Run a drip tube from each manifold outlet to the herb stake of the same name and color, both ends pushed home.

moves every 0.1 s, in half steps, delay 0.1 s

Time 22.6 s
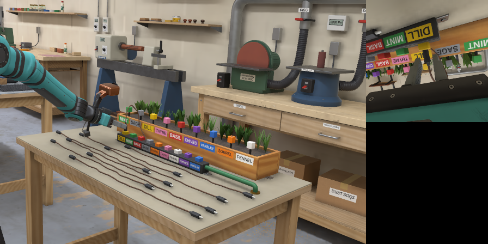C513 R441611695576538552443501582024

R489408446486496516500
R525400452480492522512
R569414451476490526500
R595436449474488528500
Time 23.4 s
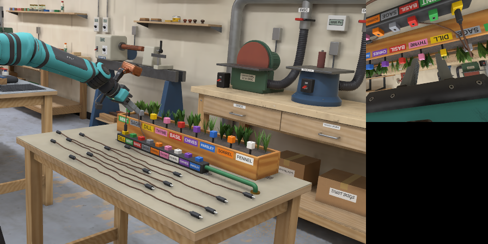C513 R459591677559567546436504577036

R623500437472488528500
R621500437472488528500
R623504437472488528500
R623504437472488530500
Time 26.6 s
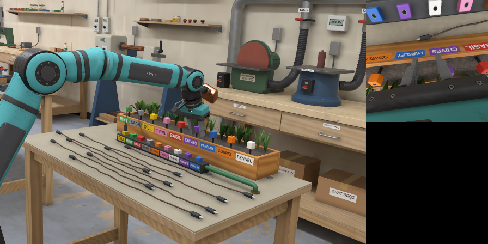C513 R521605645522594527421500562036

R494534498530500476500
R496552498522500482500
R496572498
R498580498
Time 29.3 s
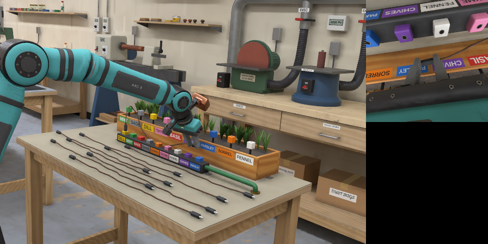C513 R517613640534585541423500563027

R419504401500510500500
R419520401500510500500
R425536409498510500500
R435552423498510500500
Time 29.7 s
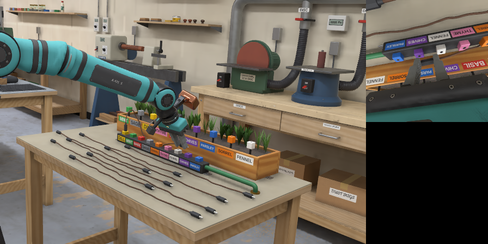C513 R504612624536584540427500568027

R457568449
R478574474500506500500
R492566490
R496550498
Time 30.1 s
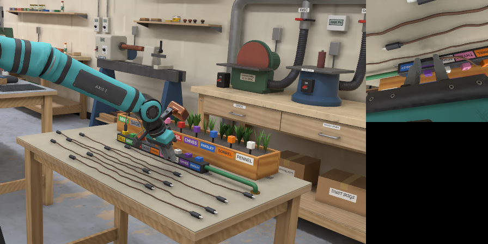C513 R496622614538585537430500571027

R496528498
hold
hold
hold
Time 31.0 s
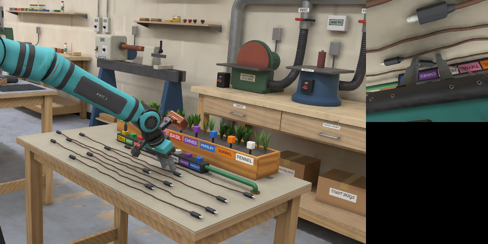C513 R496629614538585537430500572038

R498490498498498500500
R498476498496494500500
R498468500492488500500
R500470500486478500500
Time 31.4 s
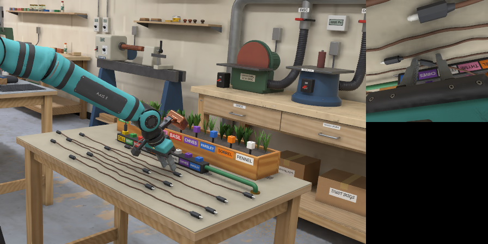C513 R496628614538585537430500571038

R498480500478470500500
R500486500474464500500
R498488500472462500490
R498486500472460500500
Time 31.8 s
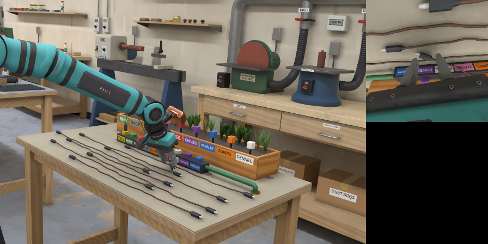C513 R496624614533589533420507559038

R498488500472460500500
R498488500472460500500
R498488500472460500500
R498486500472460500500
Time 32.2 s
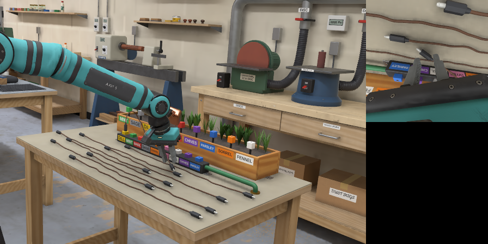C513 R496622614526593525409515538028

R496486498472460500500
R498488500472460500500
R498488500472460500500
R498488502470460500500
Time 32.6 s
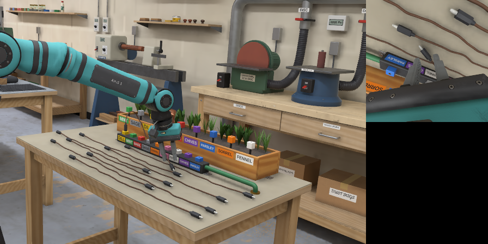C513 R496621614521597515403519513028

R496488502470460500500
R496488504470460500500
R496490504472460500500
R496490506472460500500
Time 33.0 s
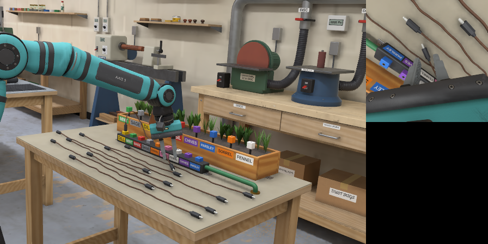C513 R496619615519598503403519486028

R494492506472460500500
R494492508472460500500
R494494508472462500500
R494496508472462500500
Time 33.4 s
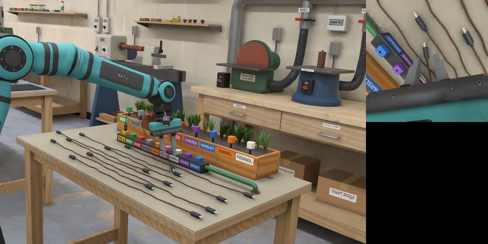C513 R495618616519598491409515462028

R494496508472462500500
R494496508472462500500
R494500508476466500500
R494506508480474500500
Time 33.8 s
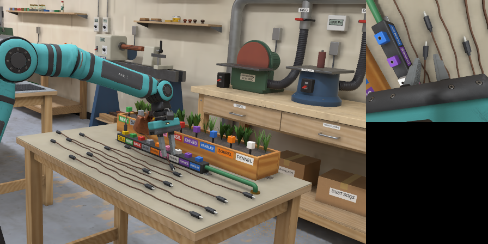C513 R495618617522595480420507441028

R494506506486482500500
hold
hold
R498498500
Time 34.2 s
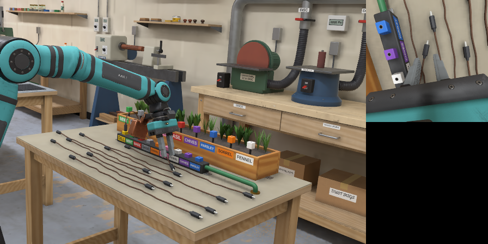C513 R494619618525593474428500430028

hold
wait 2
R500500496504506502493
R504504494506514504500
R508508492510524508500
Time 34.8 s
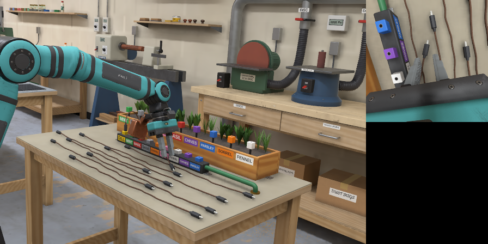C513 R494619618525593474428500431021

R508510492514530508500
R510512492516536510500
R508514492518538510500
R508514494518538512500
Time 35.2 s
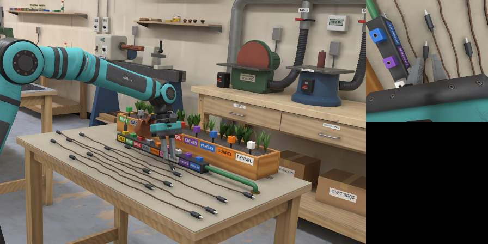C513 R496621617517596478418501443021

R508516492516536510500
R506520494514528508500
R506528494510520506500
R504530494
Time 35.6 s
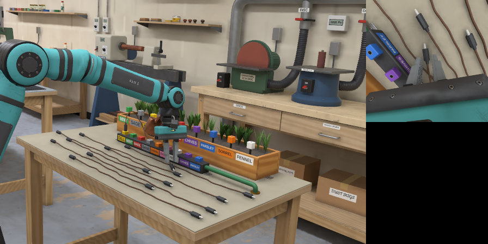C513 R497624616507599484408500461021

R500528496
R498518498
hold
hold
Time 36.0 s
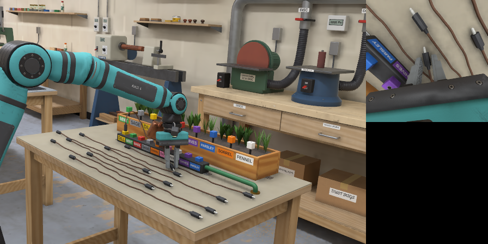C513 R498629616505599487406500465021

hold
R498498500500500500479
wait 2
R498496500
hold
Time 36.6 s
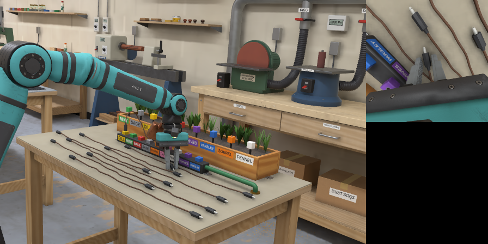C513 R498630616505599487406500465015

hold
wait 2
R498478500
R498456500
R496424504504502500500
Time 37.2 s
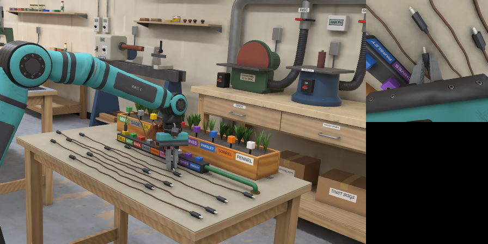C513 R498629616505599487406500465013

R494404508510504500500
R490394524522508502500
R485396542534510504500
R477414564542514503500
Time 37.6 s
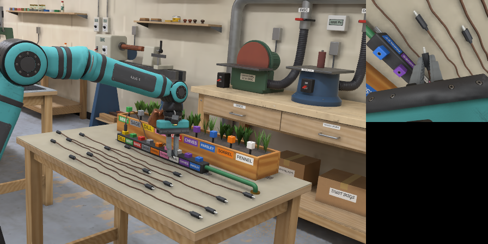C513 R497616617504600491406501467013

R473432580544514503500
R469446592546516503500
R467452598546514503500
R465460602546514503500
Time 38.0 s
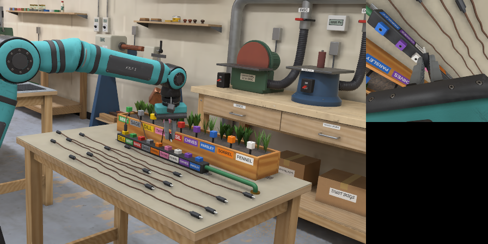C513 R494603629502599515403506475013

R465462602546514503500
R465466604546516503500
R465464604546516503500
R465466604546516505500
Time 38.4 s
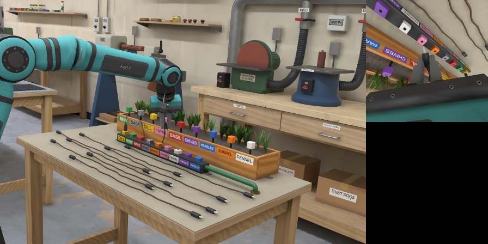C513 R489597646502592539401509486013

R465466604546514503500
R465468602548514503500
R465470602548516503500
R463470604546516503500
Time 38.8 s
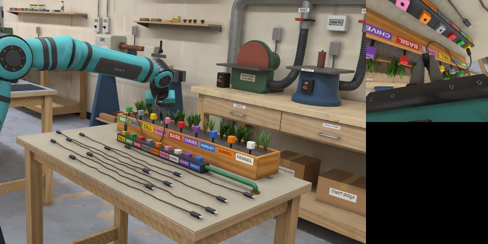C513 R483592663505579561400509496013

R465472604546516503500
R465474606546514503500
R467474606546514503500
R469482610544514503500
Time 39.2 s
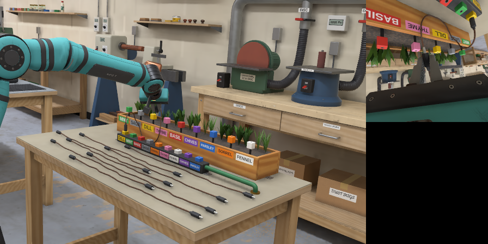C513 R478587681509561579400506507013

R473490614540514504500
R481502610530512504500
R491512600520508502500
R497518578
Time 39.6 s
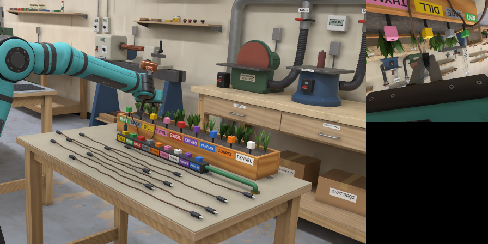C513 R474585699515542590401501516013

R501518556
R500510530
hold
R500500502
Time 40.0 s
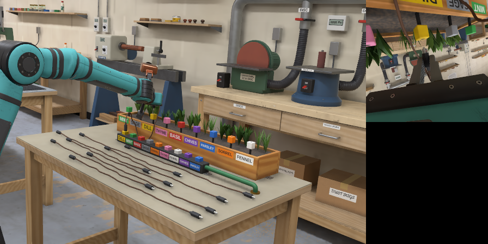C513 R473589711516538591402500517013

hold
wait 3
R500496496
hold
hold
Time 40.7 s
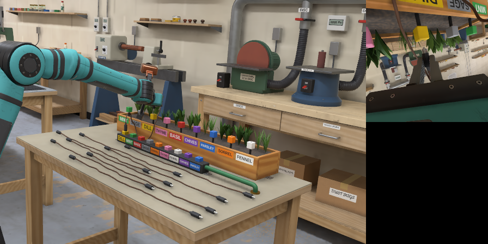C513 R474589711516538591401500517013

hold
hold
R500504498
R498510500
R498516500
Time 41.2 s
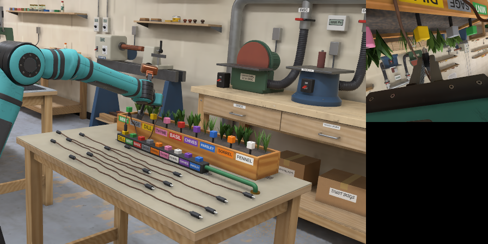C513 R474589711516538591401500517013

R498518500
R498518498
R498520498
R500520498
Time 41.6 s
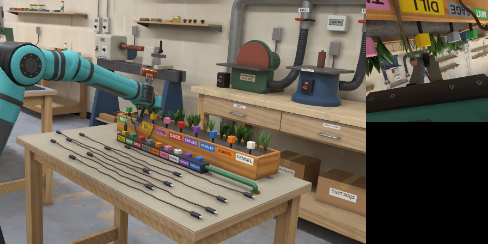C513 R474593711516538591401500517013

R500524498
R500522496
R500526496
hold
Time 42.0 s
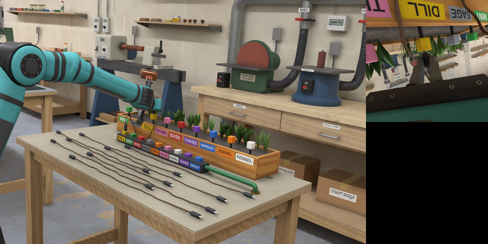C513 R474594711516536592401500517013

hold
R500508496
R500502496
R500498496
R500494496
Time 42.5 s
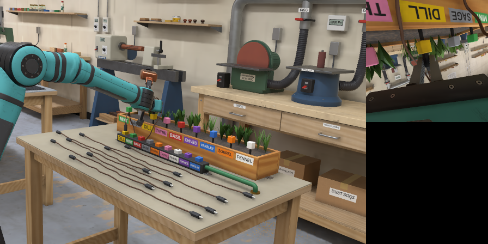C513 R474595711516537592401500517013

hold
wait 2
R498496498
hold
hold
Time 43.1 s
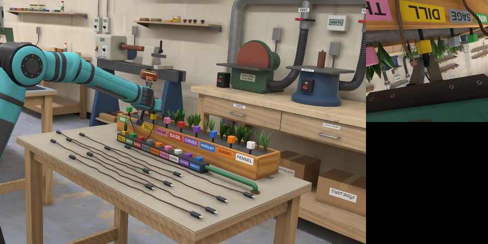C513 R474595711516538591401500517013

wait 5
R498496498500500500511
hold
hold
R498492486
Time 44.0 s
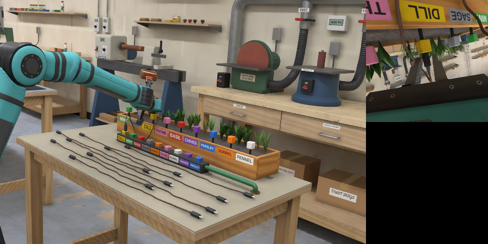C513 R473595711516538591401500517024

R496482464
R493462436500498500500
R493442416496498498500
R503420410490494496500
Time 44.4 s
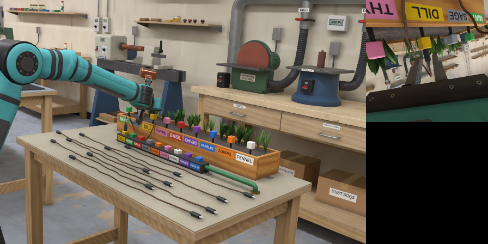C513 R473592705516538591401500517024

R517404416482490494505
R537410414472486492500
R553432403466484490500
R567464387462484488500
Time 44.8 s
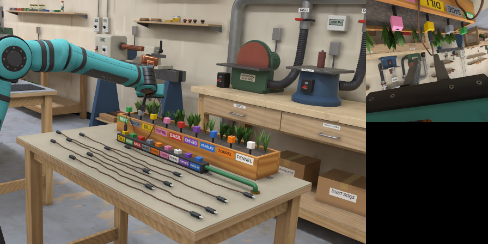C513 R476578691512547587401505511029

R575490377460482486500
R576510375460482486500
R578520375458480487500
R578526375458480489500
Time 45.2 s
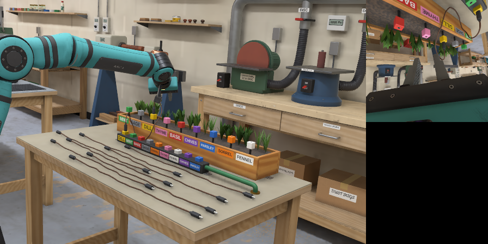C513 R488576671508565576401513499029

R578528373458480489500
R578530373458480489500
R576530373458480487500
R576530375458480487500
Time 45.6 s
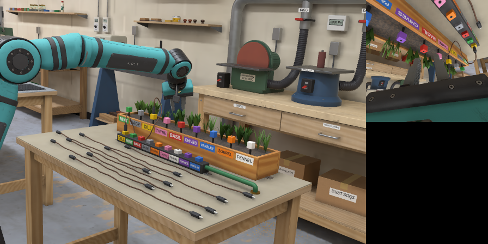C513 R502581650505580559403518484029

R578532373458480487500
R578532373458480487500
R578532375458480489500
R578532375458480487500
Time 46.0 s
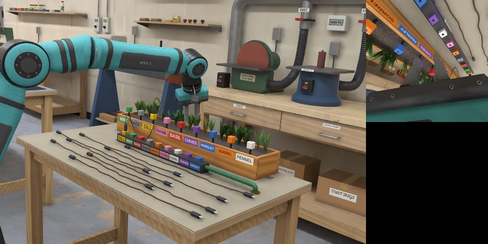C513 R515587629506592539407520468029

R576530375458478487500
R578532373458478487500
R578532373456478487500
R578532373456480487500
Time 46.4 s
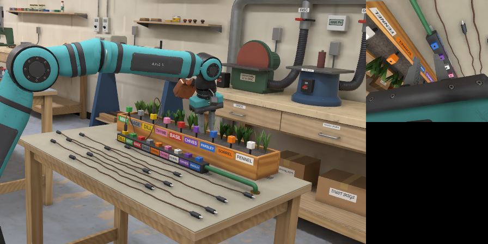C513 R528592608510598518413517453029

R576532375456480487500
R578532375458480487500
R578534375458478487500
R578536375460480488500
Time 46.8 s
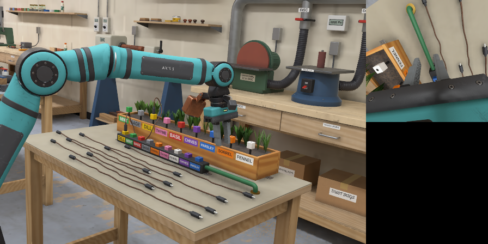C513 R542597587516599495420510441029

R577540379462482488500
R565554395470486490500
R549576421478488492500
R527586452
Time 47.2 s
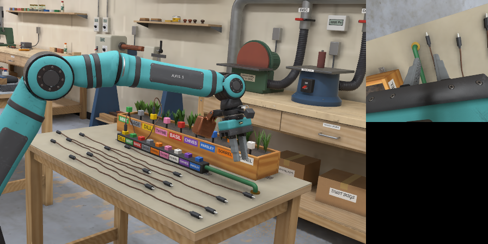C513 R554605568523595477426502432029

R514586478
R504564494
R498536498
hold
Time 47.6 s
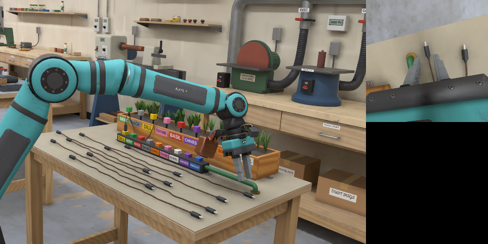C513 R557618563525593474428500430029

hold
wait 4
R498496502
hold
hold
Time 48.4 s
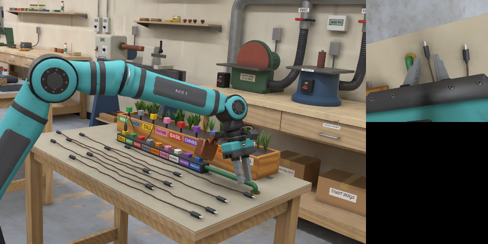C513 R557619563525593475428500430029

hold
R498500498
R504512492
R510528484
R514542482
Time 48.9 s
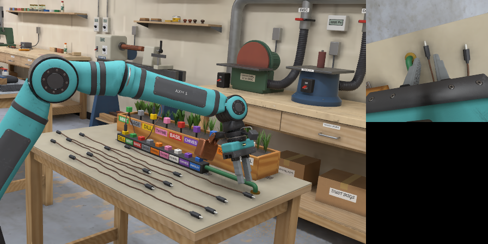C513 R557620563525593475428500430029

R510548484
R506540492
R500530496
hold
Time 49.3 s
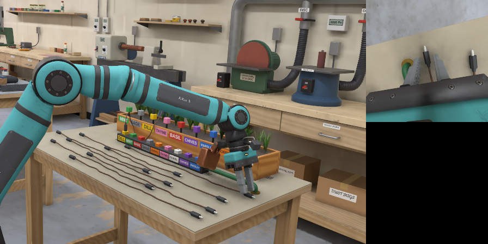C513 R559627561525593475428500430029

hold
hold
R498498500500500500472
hold
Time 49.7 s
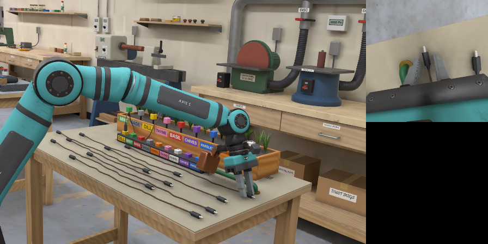C513 R559629561525593475428500430028

hold
hold
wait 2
R498478500
R498456500502502500500
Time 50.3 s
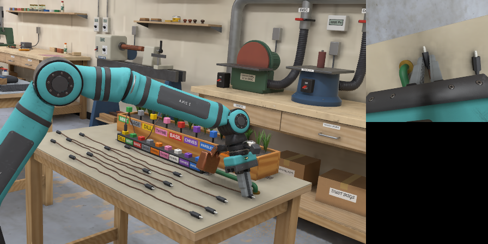C513 R559629561525593474428500430013

R498436500510508502500
R498430498522514504500
R498438498532520506500
R498446500538522506500
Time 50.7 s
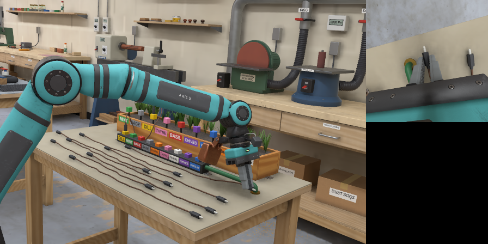C513 R559622561523595478426502433013

R496454500542524505500
R496458500542524505500
R496460500544524505500
R496462502542524505500
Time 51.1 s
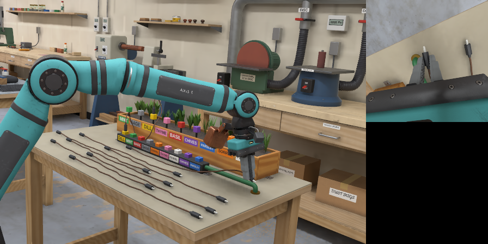C513 R559614561518598497417514445013

R494466504544526505500
R490468508542526507500
R482472516544526507500
R472476526542524507500
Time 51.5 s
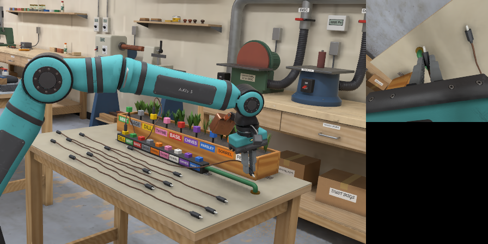C513 R559609561516597519410522463013

R459480543542524505500
R449484555542524505500
R441486563544524505500
R439488565544524505500
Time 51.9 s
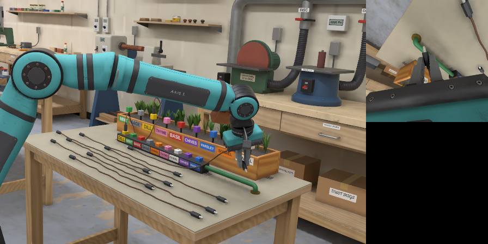C513 R553606567516591539405525482013

R437490567544526505500
R437490567542526507500
R437490567542526507500
R439492565542524507500
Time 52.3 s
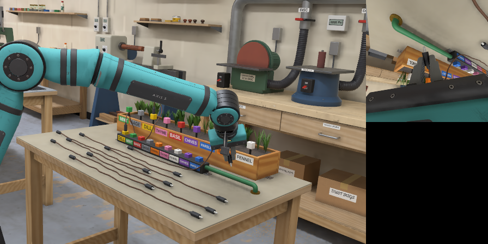C513 R543604578520579558403523502013

R439494565542524505500
R441494567544524505500
R441494571544524505500
R443496573544524505500
